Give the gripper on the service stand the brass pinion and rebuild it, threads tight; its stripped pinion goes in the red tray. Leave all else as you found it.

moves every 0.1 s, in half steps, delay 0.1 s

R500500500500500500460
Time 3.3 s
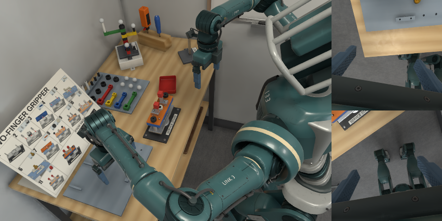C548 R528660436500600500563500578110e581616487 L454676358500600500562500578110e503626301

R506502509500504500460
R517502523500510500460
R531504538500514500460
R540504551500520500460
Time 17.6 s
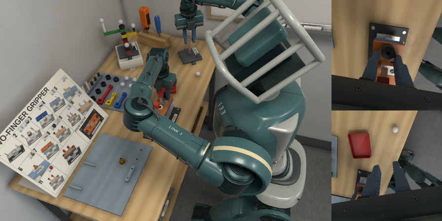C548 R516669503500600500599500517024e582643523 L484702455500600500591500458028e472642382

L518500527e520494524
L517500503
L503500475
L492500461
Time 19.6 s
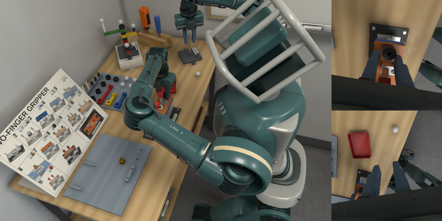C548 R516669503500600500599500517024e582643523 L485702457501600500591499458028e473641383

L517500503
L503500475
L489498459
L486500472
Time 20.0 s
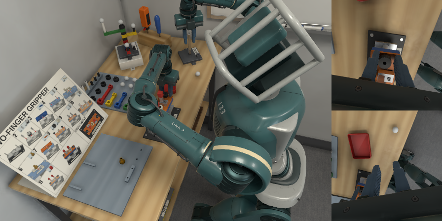C548 R516669504500600500599500517024e582643523 L487702459499600501591501458028e474641384

L487500497
L499500523e515500523
L512500538e526500537
L518500527
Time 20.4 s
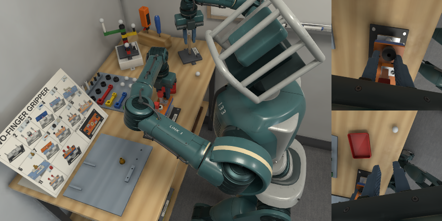C548 R516669503500600500599500517024e582643523 L485702457500600500591500458028e473641383

L517500503
L503500475
L490498461
L485498470
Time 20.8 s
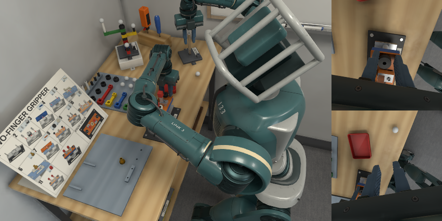C548 R516669504500600500599500517024e582643523 L487702459499600501591501458028e474641384

L487500495
L499500523
L515500540
L518500529
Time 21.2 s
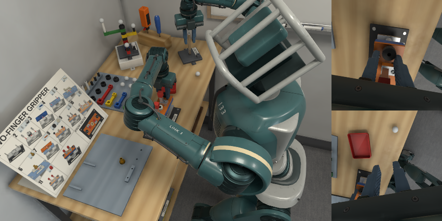C548 R516669503500600500599500517024e582643523 L485702457500600500591500458028e473642383

L517500503
L503500475e487486478
L489498459
L485498470
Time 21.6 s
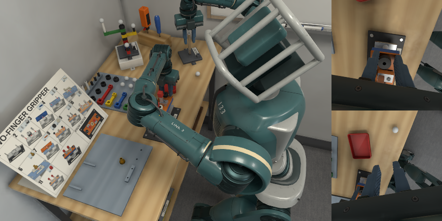C548 R516669504500600500599500517024e582643523 L487702459499600501591501458028e474641385

L487500495
L499500523
L514500538
L518500529
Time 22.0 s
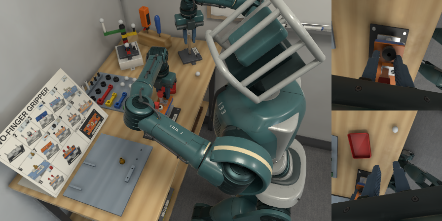C548 R516669503500600500599500517024e582643523 L485702457500600500591500458028e473641383

L517500503
L503500475
L489500459
L485500470
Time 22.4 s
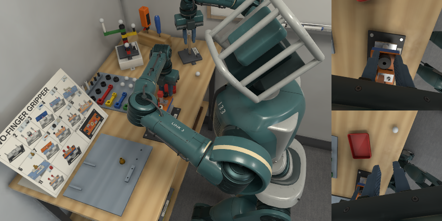C548 R516669504500600500599500517024e582643523 L487702459499600501591501458028e474641385

L487500495
L499500523e518496525
L513500540e529498539
L509500531e521502530
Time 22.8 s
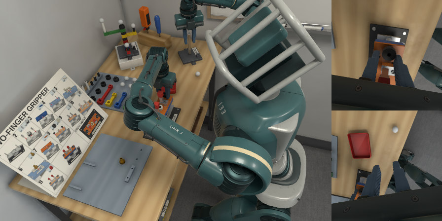C548 R516669503500600500599500517024e582643523 L485702457500600500591500458028e473641383

Le506502511
L497500503
hold
L498500502
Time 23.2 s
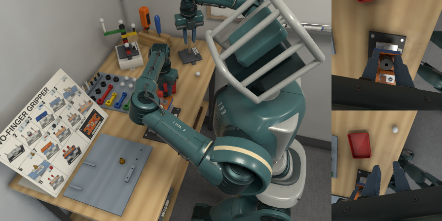C548 R516669503500600500599500517024e582643523 L487702461501600500591499458028e476641387

L506500499
L512500491
L502500473
L489500459
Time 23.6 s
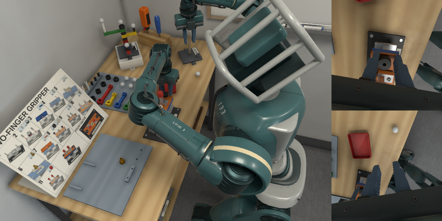C548 R516669504500600500599500517024e582643523 L487702460500600500591500458028e475641386

L485500470
L487500495
L497500523
L512500538
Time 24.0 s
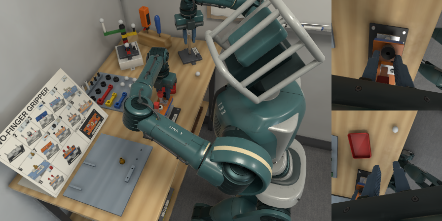C548 R516669503500600500599500517024e582643523 L484702455500600500591500458028e472641382

L518500527
L517500503
L503500475
L490500461e478488466
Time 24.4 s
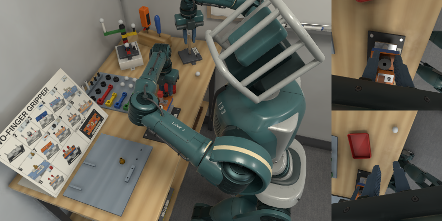C548 R516669504500600500599500517024e582643523 L487702460500600500591500458028e475642386

L486500472
L487500495
L497500523
L514500538
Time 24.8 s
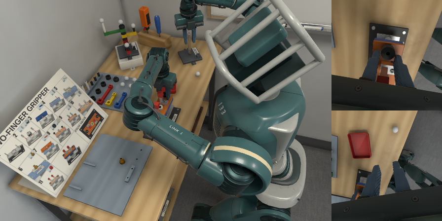C548 R516669503500600500599500517024e582643523 L484702455500600500591500458028e472640382

L518500529
L517500503
L503498475
L489498459
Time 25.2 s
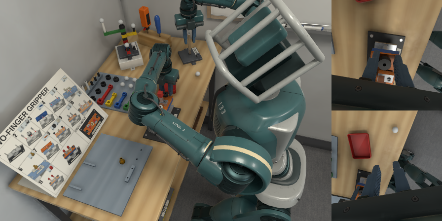C548 R516669504500600500599500517024e582643523 L487702460500600500591500458028e475641386

L486498472
L487500497
L499500523
L512500538e526500537
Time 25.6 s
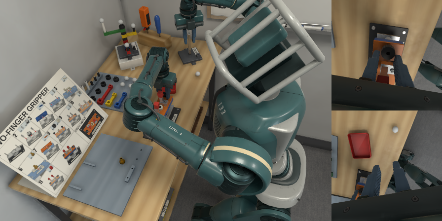C548 R516669503500600500599500517024e582643523 L484701456500600500591500458028e472641382

L518500527
L517500504
L503500487
L490500482500508500500
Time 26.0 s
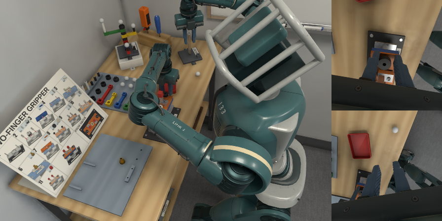C548 R516669504500600500599500517024e582643523 L487702460500600500591500458028e475641386

L491500486498546500500
L497500495498588498500e495510497
L500500500498606498500
L500498500500600500500
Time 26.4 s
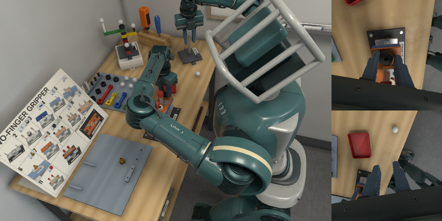C548 R516669503500600500599500517024e582643523 L486702458500600500571500430028e473642384

L500500500500562500500e500500500
L500500500500522500500
hold
L500500500
